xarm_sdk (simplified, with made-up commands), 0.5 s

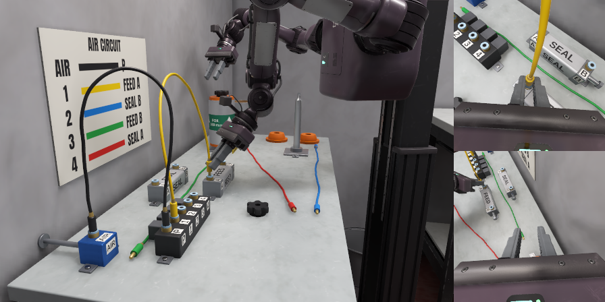R 464 -279 293, 42 53 -74, 79 -62 0, 27. L 481 125 87, 64 24 -73, 34 -94 -1, 12. Base. Camera 511 1011 356, -7 -96 -26, -100 8 -1
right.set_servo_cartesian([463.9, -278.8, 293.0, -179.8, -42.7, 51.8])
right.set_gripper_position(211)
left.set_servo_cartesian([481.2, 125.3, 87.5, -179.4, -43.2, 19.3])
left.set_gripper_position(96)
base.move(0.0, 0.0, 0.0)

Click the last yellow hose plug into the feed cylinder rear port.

right.set_servo_cartesian([463.5, -278.6, 293.2, -179.8, -42.7, 51.8])
left.set_servo_cartesian([480.8, 125.5, 76.0, -179.5, -43.1, 19.5])
left.set_gripper_position(3)
base.move(0.1, 0.1, 0.0)
